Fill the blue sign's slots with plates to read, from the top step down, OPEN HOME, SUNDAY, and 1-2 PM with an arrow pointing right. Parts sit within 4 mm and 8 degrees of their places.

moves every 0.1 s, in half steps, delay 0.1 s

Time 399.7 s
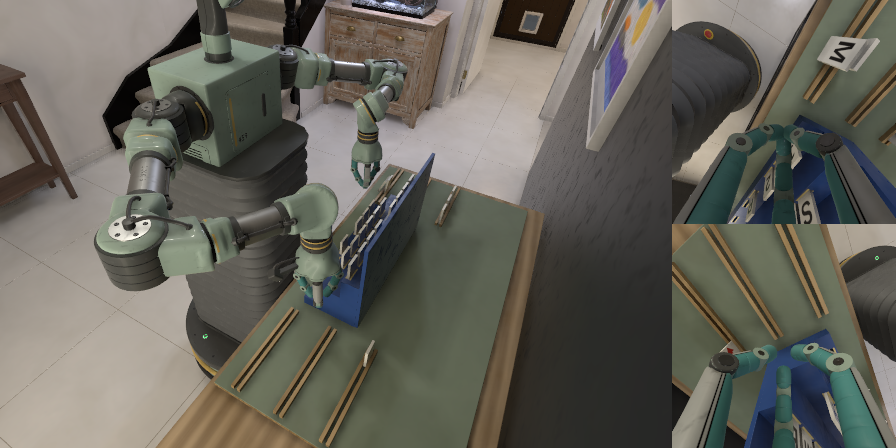C542 R499664377504600497497503600019t500482646i516509647m485508646e433601347 L531674494505600498585497552000t500508647i507496647m494496648e548616562

L536492542510500519500t500530500i527484500m477486499
L540494544511498524500t500523499m477487499
L540496544513498527500t500511499m486492499
L540500544515498528500
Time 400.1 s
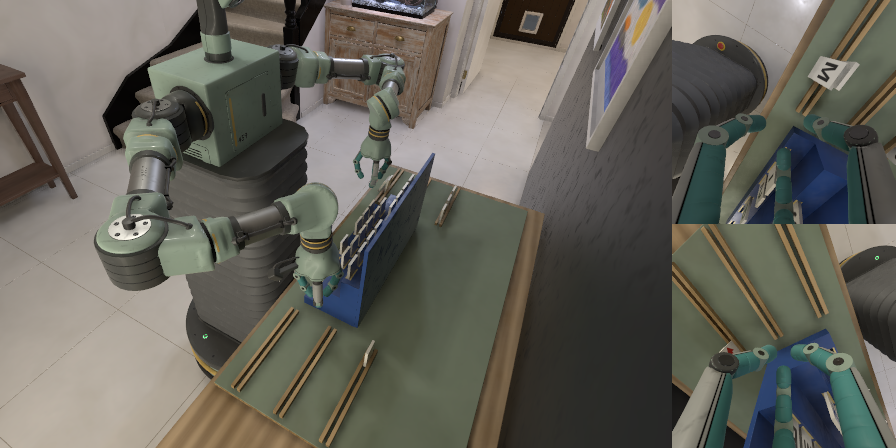C542 R499663377504600497497503600019t500482646i516509647m485508646e433601347 L536673500495600503585503553053t500537647i531482647m473484647e546613568

L540502544515500528500i502499500
L542506543515500528500
L542508543514498526500
L539512543512498523500
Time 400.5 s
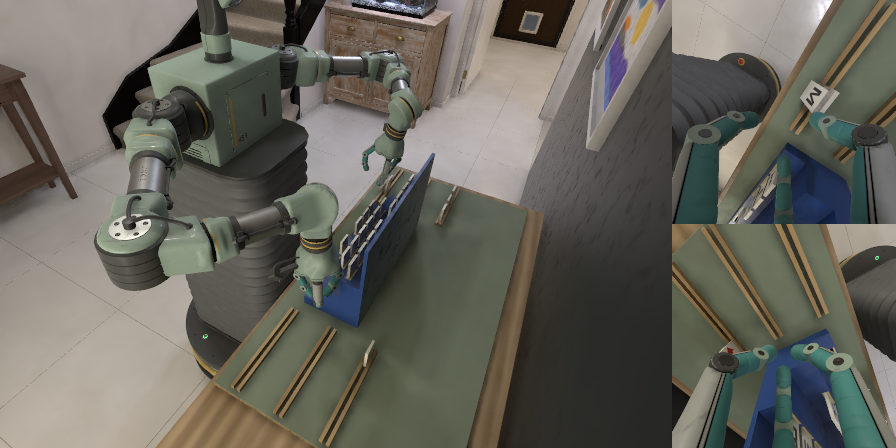C542 R499664377504600497497503600019t500482646i516509647m485508646e433601347 L543673507479597511584512554065t500541646i535480647m465480646e545611571

L535512540510498519500
L527510533508500514500
L520506524505500509500
L510504515505500504500
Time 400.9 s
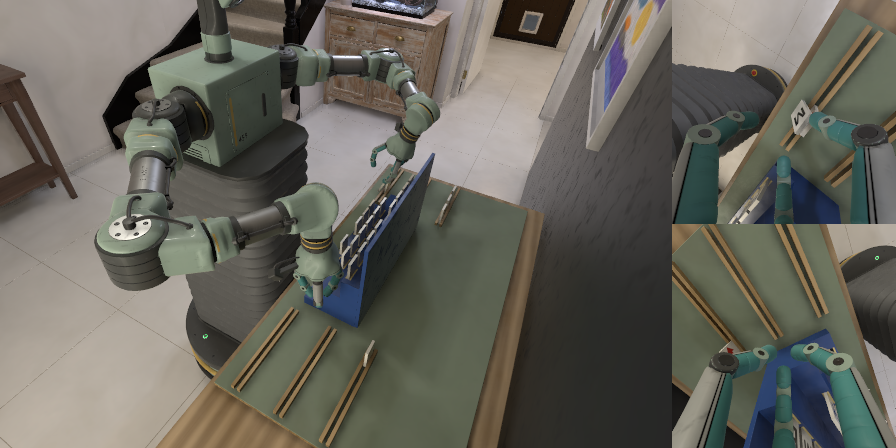C542 R499664377504600497497503600019t500482646i516509647m485508646e433601347 L549675514467593516581519556065t500541646i535480647m465480646e545611570

L505500509
hold
L499498503
hold
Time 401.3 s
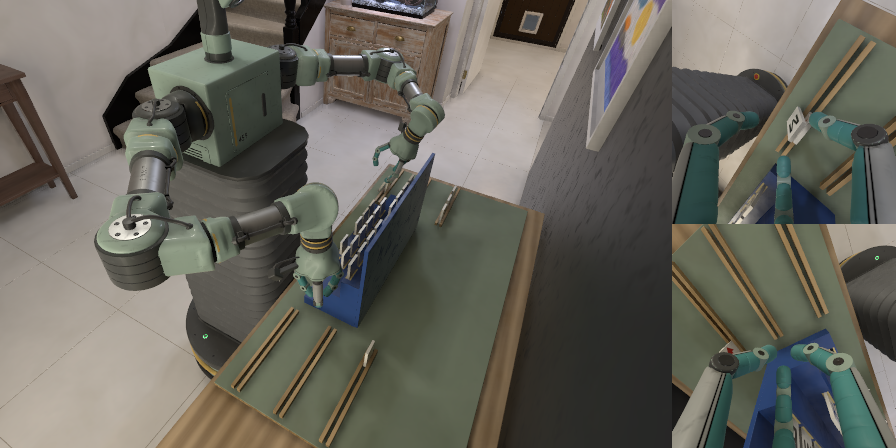C542 R499663377504600497497503600019t500482646i516509647m485508646e433601347 L550676516465592518581520556065t500541646i535480647m465480646e546610570

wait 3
L498498501
hold
hold
L495510503
L491522505501502502500
L488532507
L488536507
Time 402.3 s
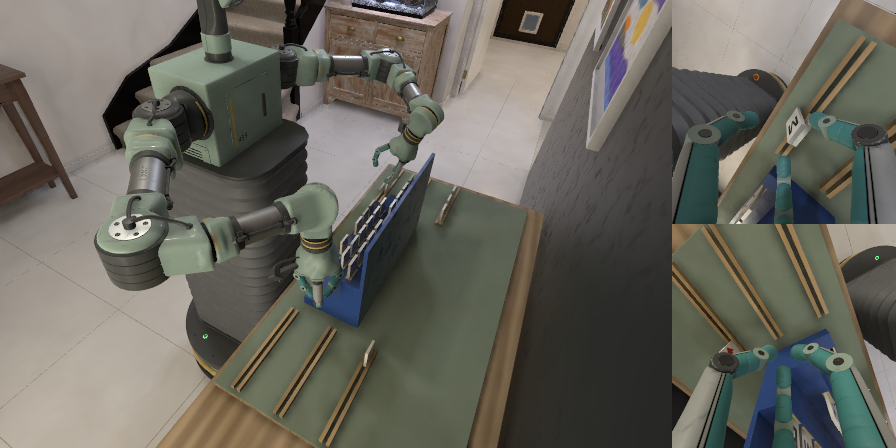C542 R499663377504600497497503600019t500482646i516509647m485508646e433601347 L550677516465592518581520556065t500541646i535480647m465480646e545611570

L485538506498502501500
L487536505498502501500
L488530504
L491522505500502500500
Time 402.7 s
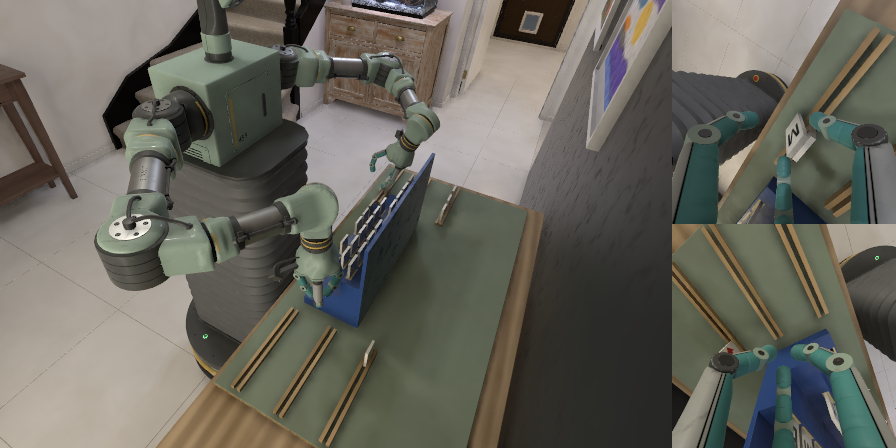C542 R499664377504600497497503600019t500482646i516509647m485508646e433601347 L548684517464592519581521555065t500541646i535480647m465480646e545614571

L493514504
hold
hold
hold
